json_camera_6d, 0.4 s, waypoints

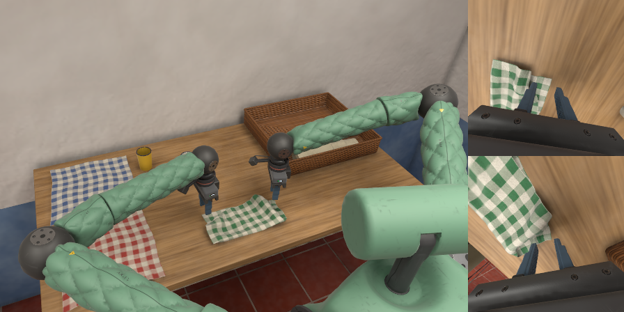R 144 130 1376, -3 78 62, -8 -62 78, 33. L -97 173 1313, -3 78 63, -45 -57 68, 36. Base. Camera 1019, 4 -78 -63
{"right": {"position": [0.144, 0.130, 1.376], "rotation": [-0.997, 0.022, -0.078, -0.075, -0.624, 0.778], "gripper": 0.033}, "left": {"position": [-0.097, 0.173, 1.313], "rotation": [-0.891, 0.263, -0.370, -0.453, -0.571, 0.684], "gripper": 0.036}, "base": [0.000, 0.000, 0.000]}

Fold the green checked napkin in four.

{"right": {"position": [0.144, 0.163, 1.406], "rotation": [-0.997, 0.023, -0.080, -0.077, -0.624, 0.778], "gripper": 0.033}, "left": {"position": [-0.101, 0.204, 1.342], "rotation": [-0.890, 0.264, -0.371, -0.454, -0.571, 0.684], "gripper": 0.036}, "base": [0.000, 0.000, 0.000]}
